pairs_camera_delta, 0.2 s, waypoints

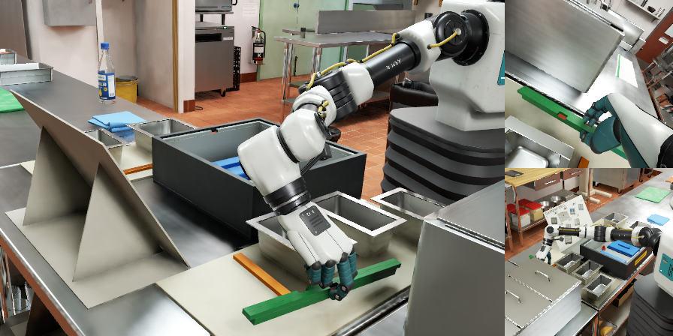R 121 180 779, 11 88 47, 65 30 -70, 12, tips 16 33 124, 23 60 125, 6 60 125, -10 41 57, -22 41 52. Base. Camera 1395, 4 -94 -35

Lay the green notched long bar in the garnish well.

position x=+2 y=-48 z=-17 rotation rx=+0.0 ry=+0.0 rz=-0.1 grip=-12 thumb thumb_x=+3 thumb_y=+27 thumb_z=-11 index index_x=-2 index_y=-14 index_z=-5 middle middle_x=+0 middle_y=-14 middle_z=-7 ring ring_x=-1 ring_y=+1 ring_z=-1 little little_x=+0 little_y=+1 little_z=-1 | base forward=+0 left=+0 turn_left=+0.0
